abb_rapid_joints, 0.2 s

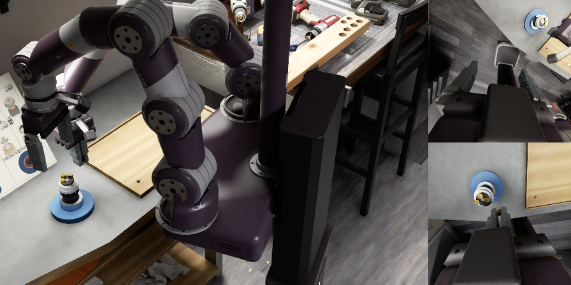R joints -21 35 34 75 0 36 41, 466 -31 169, -1 -1 -100, -33 -95 1, 10. L joints -1 5 2 118 0 55 1, 371 185 399, 0 0 -100, 0 -100 0, 94. Torso joints 835. Base. Camera -344 1052 1309, 28 -71 -64, -93 -36 -1
T_ROB_R: MoveAbsJ [-21.4,35.0,34.0,75.5,-0.3,36.3,40.7], vmax, fine, tool0;
T_ROB_R: g_MoveTo 10.1;
T_ROB_L: MoveAbsJ [-1.0,5.1,1.7,118.1,-0.1,55.0,1.0], vmax, fine, tool0;
T_ROB_L: g_MoveTo 94.0;
Set_torso [834.9];
Set_base [0.0,0.0,0.0];

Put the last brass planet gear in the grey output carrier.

T_ROB_R: MoveAbsJ [-23.7,39.2,31.4,70.7,0.3,39.1,42.5], vmax, fine, tool0;
T_ROB_R: g_MoveTo 0.3;
T_ROB_L: MoveAbsJ [-1.0,5.1,1.7,118.1,0.0,55.0,0.9], vmax, fine, tool0;
Set_base [0.0,0.1,0.0];
